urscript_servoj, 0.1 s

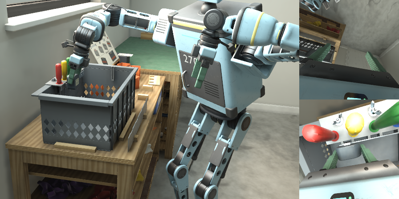R joints -55 136 67 92 84 -78 -87, 573 -316 255, 19 -20 -96, -71 -71 1, 68. L joints 141 66 -99 132 -73 86 -152, 367 249 383, 16 -13 -98, 62 78 0, 110. Torso joints 462. Base. Camera 1143 991 703, -57 -74 -36, -80 60 5
servoj([-0.9681, 2.3728, 1.1722, 1.5981, 1.4700, -1.3652, -1.5227]) # right
rq_move(98) # right
servoj([2.4690, 1.1454, -1.7348, 2.3001, -1.2686, 1.4937, -2.6586]) # left
rq_move(0) # left
set_torso([0.462])
set_base([0.000, 0.000, 0.0000])

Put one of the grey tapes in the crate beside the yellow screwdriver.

servoj([-0.9674, 2.3737, 1.1691, 1.6016, 1.4613, -1.3636, -1.5165]) # right
rq_move(135) # right
set_base([0.000, 0.000, 0.0003])
